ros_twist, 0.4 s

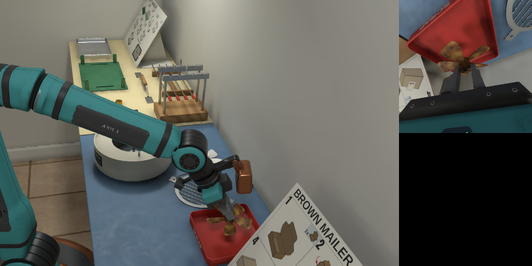R 627 3 91, 53 1 -85, -1 100 1, 25. Camera 504 -803 837, 2 85 -53, 100 2 8

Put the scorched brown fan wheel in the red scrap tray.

twist: {linear: {x: 0.001, y: -0.002, z: -0.012}, angular: {x: 0.00, y: -0.01, z: -0.01}}
gripper: {position: 0.015}
